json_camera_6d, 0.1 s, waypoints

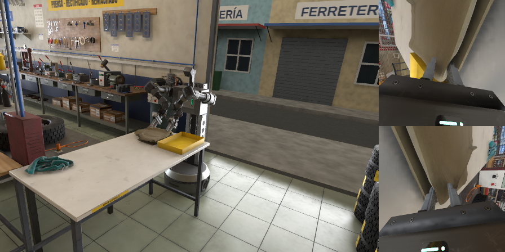R -360 9 2282, -44 78 -44, -29 -59 -75, 29. L -203 48 2193, -44 78 -45, 28 59 75, 29. Base. Camera 757, 7 -95 -29
{"right": {"position": [-0.360, 0.009, 2.282], "rotation": [0.851, 0.204, -0.484, -0.287, -0.591, -0.754], "gripper": 0.029}, "left": {"position": [-0.203, 0.048, 2.193], "rotation": [-0.853, -0.206, 0.479, 0.281, 0.593, 0.754], "gripper": 0.029}, "base": [0.000, 0.000, 0.000]}

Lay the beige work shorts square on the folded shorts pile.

{"right": {"position": [-0.362, 0.004, 2.277], "rotation": [0.850, 0.211, -0.483, -0.283, -0.590, -0.756], "gripper": 0.044}, "left": {"position": [-0.204, 0.043, 2.188], "rotation": [-0.854, -0.207, 0.478, 0.280, 0.591, 0.756], "gripper": 0.043}, "base": [0.000, 0.000, 0.000]}
